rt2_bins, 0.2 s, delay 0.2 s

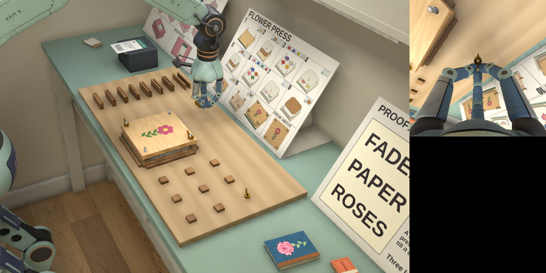R 616 11 881, 0 0 -100, 93 37 0, 0, tips 0 -8 146, 8 5 146, -6 3 146. Base. Camera 161 -1090 1632, 31 75 -59, 93 -36 3

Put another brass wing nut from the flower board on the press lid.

0 115 131 136 128 129 209 255 128 128 128 127 128 128 128 128 128 128 128 128
